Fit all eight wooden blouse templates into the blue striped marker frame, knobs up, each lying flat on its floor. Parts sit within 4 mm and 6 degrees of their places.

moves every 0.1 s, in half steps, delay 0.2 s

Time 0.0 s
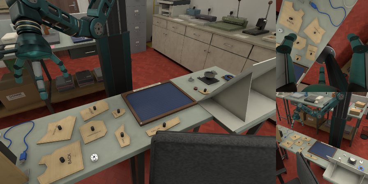C536 R416564355487599494453500588148t500416653i573542653m427542653e446536424

hold
R513502506493496504500t500506500i495497500m505497500
R535504516485490509500t500512500i490494500m510494500
R562508533477482512500t500511500i490494500m510494500
R580508545471476515500t500509500i491495500m509495500
R596510555471472515500t500506500i491495500m509495500
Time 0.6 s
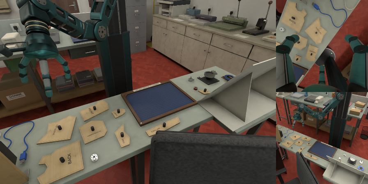C536 R421564356484598486449504586134t500425653i565538653m435538653e449540428

R607510559477470512500t500505500i491495500m509495500
R612512564484468507500t500505500i491495500m509495500
R616512566489466504500t500507500i491495500m509495500
R619514567494464501500t500508500i490494500m510494500
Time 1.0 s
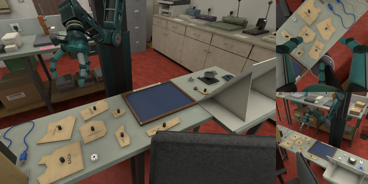C536 R441566368480591464432514572111t500433653i554531653m446531653e463554446

R619514567499462498500t500508500i490494500m510494500
R619514567503462498500t500508500i490494500m510494500
R619514567507460496500t500508500i490494500m510494500
R619516567509458495500t500508500i489494500m511494500
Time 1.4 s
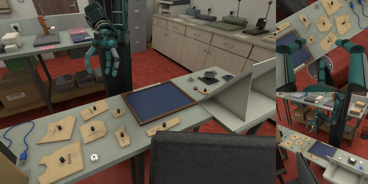C536 R469568383490589456414515548084t500444653i541524653m459524653e475559468

R617516568510458494500t500509500i489494500m511494500
R617514568509458495500t500512500i489494500m511493500
R619514567508456493500t500512500i489493500m511493500
R619514567508456493500t500513499i495497499m505497499
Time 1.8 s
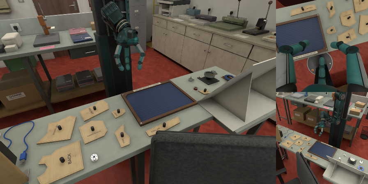C536 R491571396503591459404515525061t500454653i530517653m470517653e477560476

R617516568508456493500t500513499i495497499m505497499
R617516568508458493500t500513500
R618516569508458493500t500503499i493496498m507496498
R617516568505460492500t500510495i482490492m518490492
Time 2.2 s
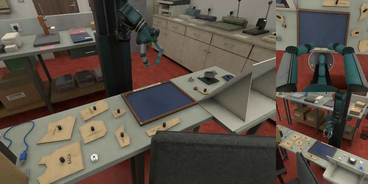C536 R516574410518592466402518496037t500470652i522513652m478513652e476559482

R614514567503462493500t500501500i500500501m500500501
R608514564503466493500t500510498i493496497m507496497
R599514557504470495500t500496503i509505504m491505504
R584514550504474495500t500498502
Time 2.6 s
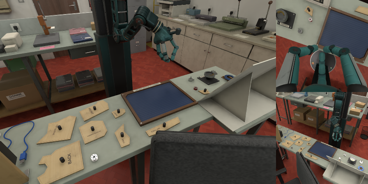C536 R543577426530592476408522467019t500479651i514508650m487508650e473560480

R568512541502480496500
R545508525501488497500
R521502511501494497500
hold
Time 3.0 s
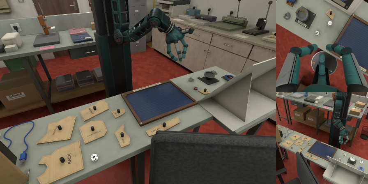C536 R556579435535592481414523455029t500476653i519511652m481511652e476560476

hold
hold
B500500497
B500500487
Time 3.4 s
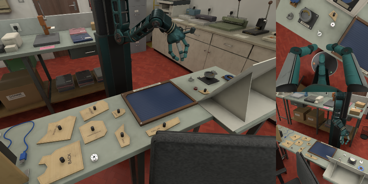C536 R557579435536592482415524454029t500476653i520511652m481511652e476560475

B500500474
R499500498 B500500461
B500500450
B500500440
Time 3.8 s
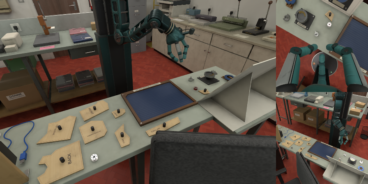C536 R555579431535592481413524458029t500476653i520511652m481511652e476560475

R499500498 B500500432
B500500426
B500500422
B500500421
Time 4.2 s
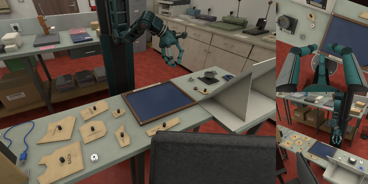C536 R542579416531592475406525474029t500476653i520511652m481511652e473560474

B500500422
B500500424
B500500429
B500500437
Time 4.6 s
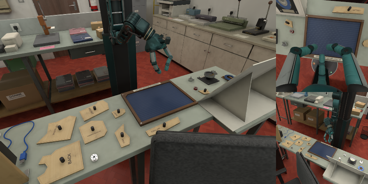C536 R523579401524592468403525496029t500476653i520511652m481511652e469560473

B500500447
B500500457
R501500502 B500500469
B500500482
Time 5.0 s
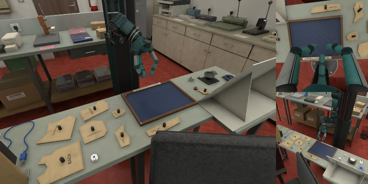C536 R506579392519592465404525513029t500476653i520511652m481511652e465560473

B503500491
R503500501 B513500489
B529499477
B544499463
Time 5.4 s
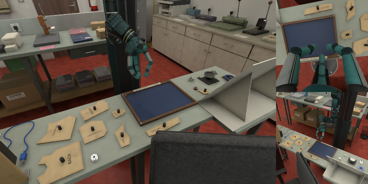C536 R501579390517592463405525518029t500476653i520511652m481511652e464560473

R495506487 B552498456
B553498455
B547498461
B534499472
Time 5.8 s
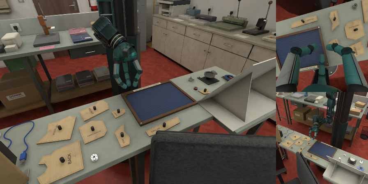C536 R486580369512592462407524529029t500476653i520511652m480511652e459560458

B517500486
R506494510
hold
hold
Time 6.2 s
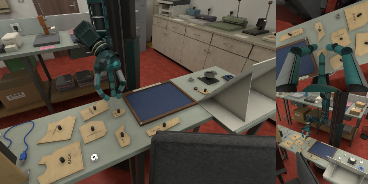C536 R474580356510592462410525535029t500476653i520511652m480511652e453560444

hold
hold
hold
hold
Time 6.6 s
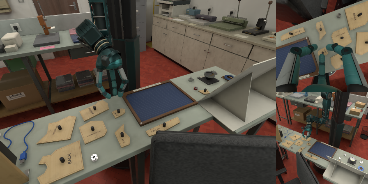C536 R475579356510592461410525535029t500476653i520511652m480511652e453560444

hold
R487504487498504501500
R472512465498508501500
R457518447498512501500
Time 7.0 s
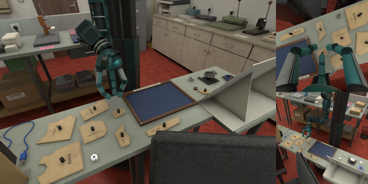C536 R475579356510592461410525535029t500476653i520511652m480511652e453560444

R448520436498514501500
R438522427499516503500
R434524421502518503500
R431528415508520502500
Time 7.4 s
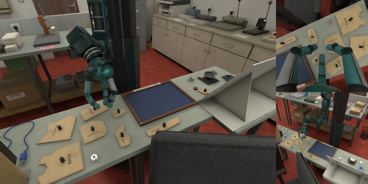C536 R465583345506591459413524543029t500476653i520511652m480511652e452560438

R430532414513518499500
R428534415521518499500
R430536418527518498500
R438536427531516498500
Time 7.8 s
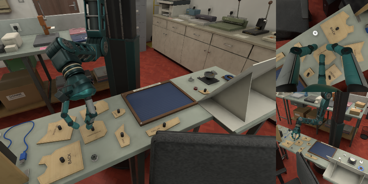C536 R451590327501594466419520555029t500476653i520511652m480511652e449557422

R447536438534514498500
R458534453534514498500
R470530469530512499500
R485526486516506500500
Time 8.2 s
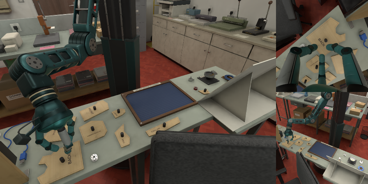C536 R438597313499599489426507567029t500476653i520511652m480511652e442546398

R495522499504502500500
R499514503
hold
hold
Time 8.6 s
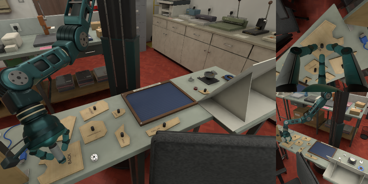C536 R435603311500600500429500571029t500476653i520511652m480511652e439537387

hold
hold
hold
R500508500t500506500i496498500m504498500
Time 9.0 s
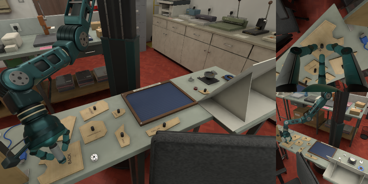C536 R435603311500600500429500571029t500476653i520511652m480511652e439537387

R500518500
R500524500t500506500i496498500m504498500
R500522500t500506500i496497500m504497500
R500516500t500506500i496498500m504498500
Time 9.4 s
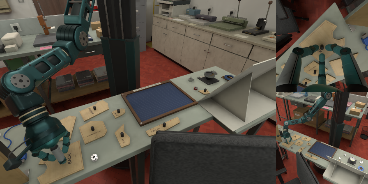C536 R435605311500600500429500571021t500482653i517510652m483510652e438537386

R500508500t500506500i496497500m504497500
Rt500506500i495497500m505497500
R500500500t500501500i495497500m505497500
Rt500500499i500500499m505497500
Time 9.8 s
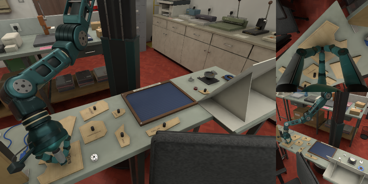C536 R435608310500600500429500571011t500488653i513507653m488507653e438536386

R500502500t500507496i493496495m506496496
Rt500513493i486492491m512493491
Rt500513494
R500498500t500511495
R500490500
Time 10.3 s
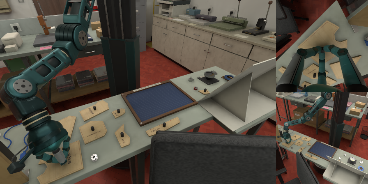C536 R435608310500600500429500571007t500490652i512507652m490506652e438536385

R501482502
R500468500
R503460501500498500500
R513454511489492502500
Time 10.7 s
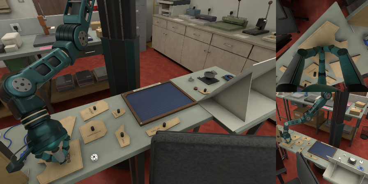C536 R435607310500600500429500571007t500490653i512507652m490506652e438536386

R529454525478486502500
R546458542469480502500t500512494i486491492m512493493
R559458556465474504500t500513494i484490491m514492492
R572464571466470506500t500514492i482489489m516491490
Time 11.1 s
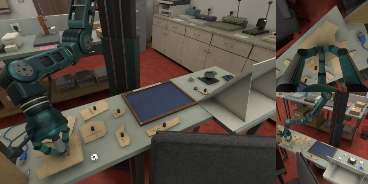C536 R438598312499600492426505567007t500490653i512507652m490506652e441543393

R580470580468466505500t500515492i482489488m517490489
R589476587474462504500i482489488
R594482591481460504500i482489488
R598486595489458504500
